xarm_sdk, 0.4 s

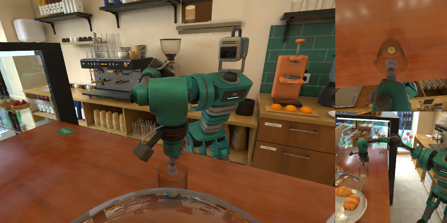R 480 -476 73, 0 0 -100, -64 -77 0, 0. Camera 783 -589 345, -88 30 -35, 33 94 -2
arm.set_servo_cartesian([480.0, -475.8, 73.4, 179.9, 0.1, -40.0])
arm.set_gripper_position(0)

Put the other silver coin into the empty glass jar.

arm.set_servo_cartesian([480.4, -476.0, 34.5, 180.0, 0.1, -40.0])
